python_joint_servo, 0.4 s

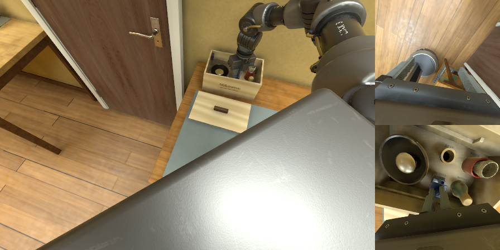R joints 84 52 -123 65 -54 12 -57, 522 -552 94, 0 0 -100, -24 -97 0, 12. L joints 125 55 -128 128 -72 10 -144, 412 371 318, 0 0 -100, 84 -54 0, 110. Torso joints 864. Base. Head -30 62. Camera 106 -32 740, 41 -23 -88, -50 -87 0
right.servo_j([1.473, 0.903, -2.155, 1.139, -0.934, 0.205, -1.003])
right.gripper.move(0.012)
left.servo_j([2.176, 0.955, -2.230, 2.233, -1.250, 0.177, -2.520])
left.gripper.move(0.110)
torso.move(0.864)
base.move(0.000, 0.000, 0.000)
head.move(-0.522, 1.082)

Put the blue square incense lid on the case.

right.servo_j([1.434, 0.887, -2.152, 1.107, -0.903, 0.206, -1.005])
right.gripper.move(0.007)
